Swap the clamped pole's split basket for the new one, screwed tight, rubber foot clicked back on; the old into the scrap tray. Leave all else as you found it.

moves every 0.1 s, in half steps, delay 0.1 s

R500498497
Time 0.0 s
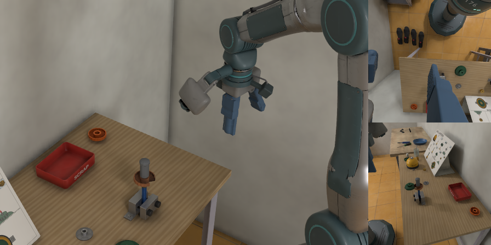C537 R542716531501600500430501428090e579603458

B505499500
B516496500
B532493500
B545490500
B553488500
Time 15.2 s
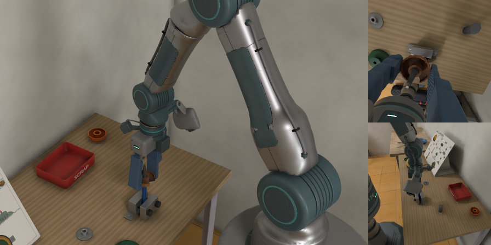C537 R496767544500600500559500581054e529620509

R488498507501434502500
R478498507501402502500
R473498503501386502500
R473498498500378502500
R474498492502378502500
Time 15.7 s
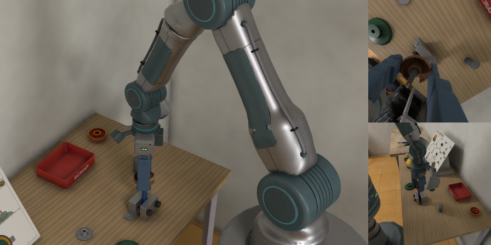C537 R491766545501600500489501599054e527621509

R477498484502378502500
R479498479498378504500
R484498475498378503500
R490498472500378503500
R497498470499378503500
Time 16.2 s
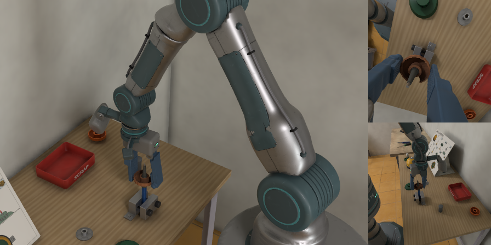C537 R485766541501600501406501533054e523622507

R503498470499378502500
R510498472498380502500
R516498475498378502500
R521498479497378501500
R525496484497378500500
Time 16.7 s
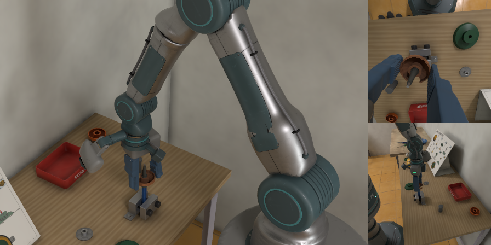C537 R487766533500600502429501430054e524620503

R528496490497378500500
R530496494497378499500
R530496503500378498500
R530496508500380498500
R526496514501380496500
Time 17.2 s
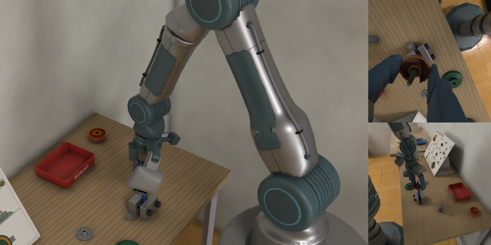C537 R494766532498600500532501405054e527617502

R524496520502378496500
R519494525502378497500
R513494528503378497500
R506494529504378498500
R501492529504382499500
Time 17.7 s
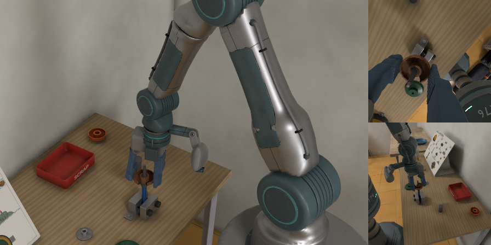C537 R498766538500600499600500498054e530618506

R495492524504396500500
R494492519504418501500
R496492511504452501500
hold
hold
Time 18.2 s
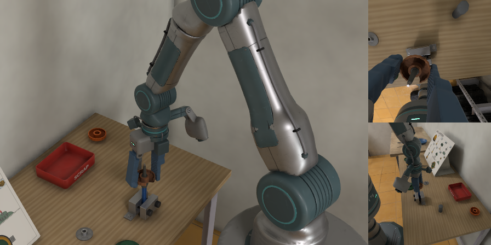C537 R497766542501600499583500556054e530619508

hold
R503496502500502500515
R508498503500506500513
R512498496500532500500
R515498488500564500500
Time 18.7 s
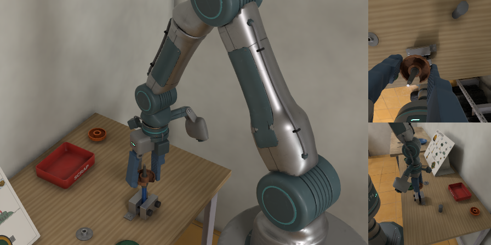C537 R497766542500600500585500553054e530619508

R514498478500596500500
R511498472500616500500
R502498468498624500500
R495498464498622498500
R485498469498622499500
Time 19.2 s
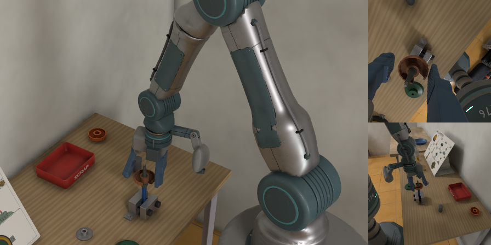C537 R498766535500600500588500453067e530617504

R479498473500624500500
R475500480500624500500
R471498486497622500500
R470498494497622501500
R469498500500622500500
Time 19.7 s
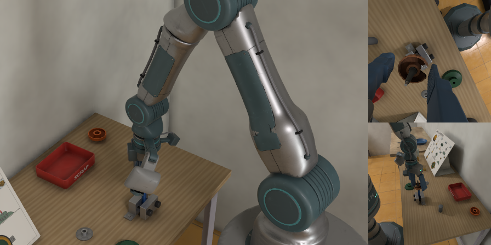C537 R492766531500600500508500400067e527617502

R470498507500622500500
R471498514501622502500
R477498521501622502500
R484498527500622500500
R490496530500622500500
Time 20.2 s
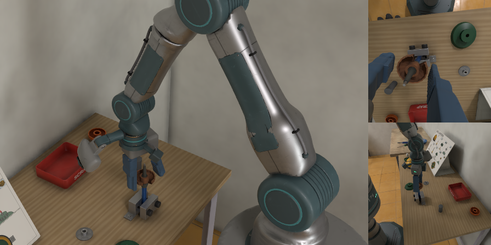C537 R485766534501600500414501449067e523620503

R497498531502622501500
R504498531502622500500
R511498532500622500500
R518498528500622500500
R524498524502622499500
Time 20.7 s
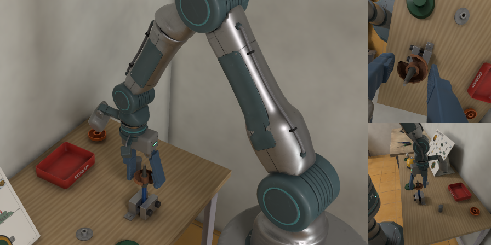C537 R485766543500600499417501556067e523622507

R528496518503622500500
R532496511503622500500
R534498502500622500500
R533498496500618500500
R528498491500604498500
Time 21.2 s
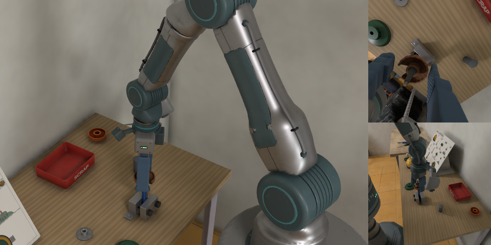C537 R492766546499600500513500599067e527621509

R519498487500582498460
R510498489499548498460
R504498495500518500460
R502498499500502500460
R501498502500498500490
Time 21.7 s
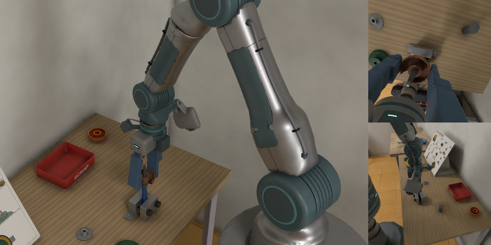C537 R496766544500600500560500580055e529619509

R502498503500498500490
R501498502500494500490
R495498504500466500500
R486498505500434500500
R480498505500406500500
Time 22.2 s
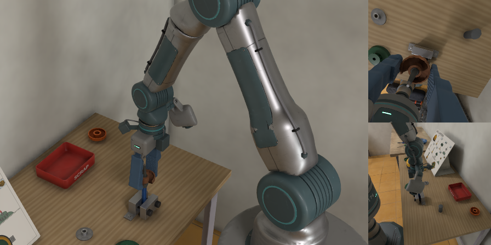C537 R495766544500600499546500589054e529620509

R475498502501388502500
R472496496501380504500
R474498490500378504500
R477498485502378502500
R479498479501378503500
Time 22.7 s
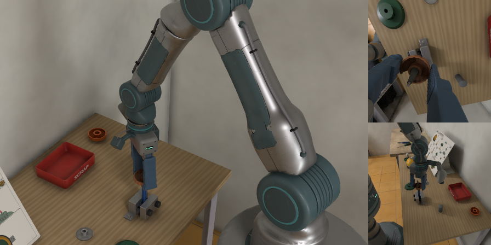C537 R488766544501600500447501585054e525621508

R484498475499378504500
R490498472498378504500
R497498470499378503500
R503498470499378502500
R510496472498378502500
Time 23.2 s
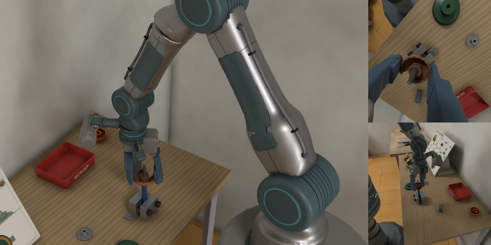C537 R485766537501600501401501489054e523621505

R514496474498378502500
R519496478497378501500
R524496483497378500500
R527496489497378500500
R529496495497378499500
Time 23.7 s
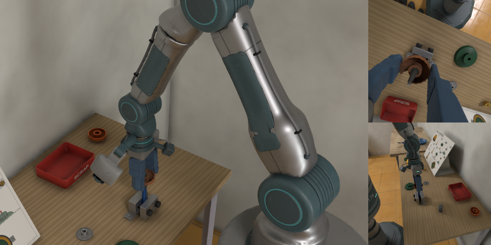C537 R489766532500600501466501406054e525618502

R529496501498378499500
R528496508498378498500
R526496514500378498500
R522494519501380498500
R517494523501380498500
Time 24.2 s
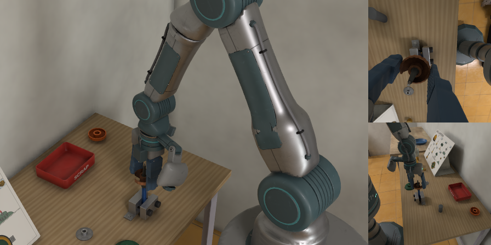C537 R497765534499600499577500436054e530617504

R512494527503378497500
R506492529504378498500
R499492527504380499500
R495492524504396500500
R493492517504418501500
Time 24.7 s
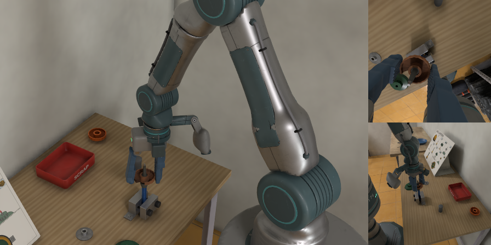C537 R498765540500600498596500529054e530618506

R494492509504452501500
R498492503
hold
hold
R503494502500500500515
R508498503500506500512
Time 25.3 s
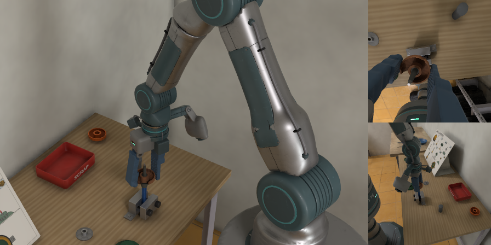C537 R497765542500600500583500556054e530618507

R511498495500532500500
R513498484500564500500
R508498473500594500500
R506498466500612500500
R498500465500622500500
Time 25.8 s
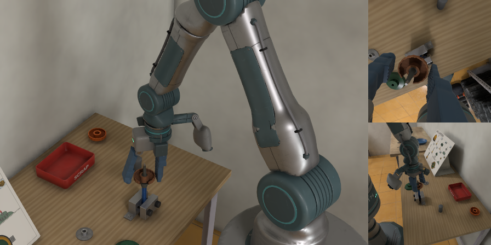C537 R499765539500600500600500507067e531617505

R493500466498624500500
R484498471498622501500
R480496475497622499500
R474498480499622498500
R471498486500622500500
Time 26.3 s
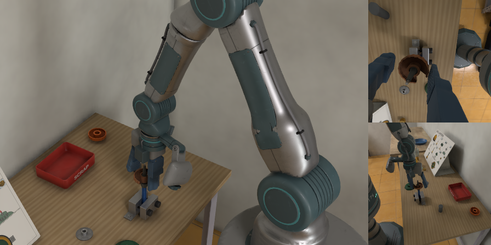C537 R495765531500600500550500413067e528617502

R468498493499622502500
R469498500500622502500
R472498509500624500500
R473498515500624500500
R477498521499622503500
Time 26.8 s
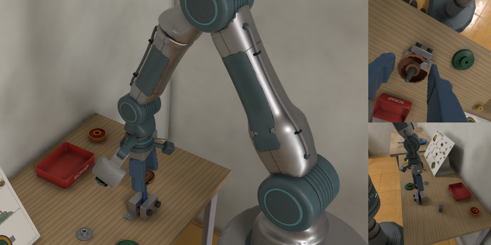C537 R488765531501600500454501411067e525618501

R483498526500622503500
R490496530500622500500
R497496532500622500500
R504498531500622500500
R511498532502622500500
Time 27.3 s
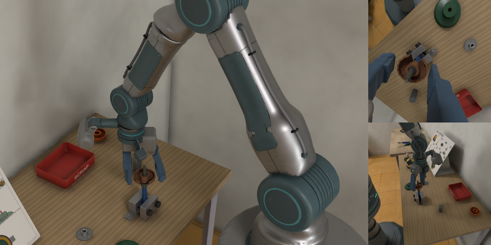C537 R484765538500600499400500503067e523621505

R518498528502622499500
R523498522502620499500
R528498518500620500500
R532498511500622500500
R533498504501622498500
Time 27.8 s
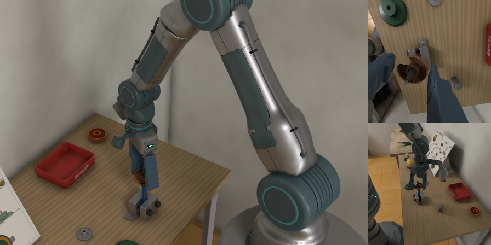C537 R488765545500600500458500591067e526621509

R533498497500620498500
R528498489500604498500
R521496486500582500460
R511496491500548500460
R504498495499518498460
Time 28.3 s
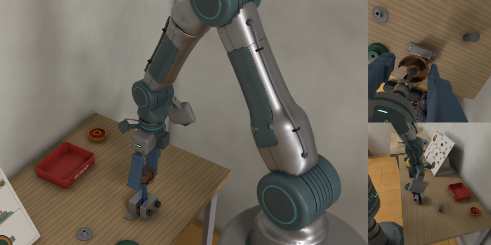C537 R495765545499600500553500585067e530619508

R499500498499502498460
R500500503500498500490
R500500503502498499490
R500500503502494499490
R494500505501468502500
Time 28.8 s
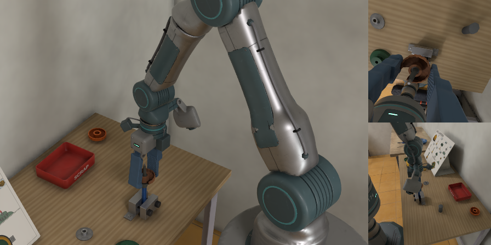C537 R496765544500600500559500580054e529619508

R485500506501436502500
R478500506503404501500
R473498503503386501500
R470500497500378502500
R470500490500376502500
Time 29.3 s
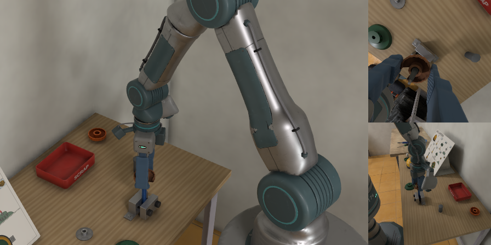C537 R491765545501600500490501599054e527621508

R473498484501376504500
R477498478500376504500
R483500474499376504500
R487500472500376503500
R496500469499378503500
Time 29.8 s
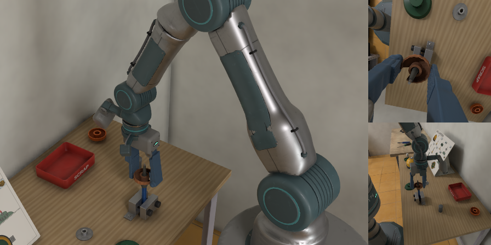C537 R486765541501600500410501544054e524621506

R501498469499378502500
R508498470496376502500
R514498472498376502500
R520498476497378501500
R525498481497380500500
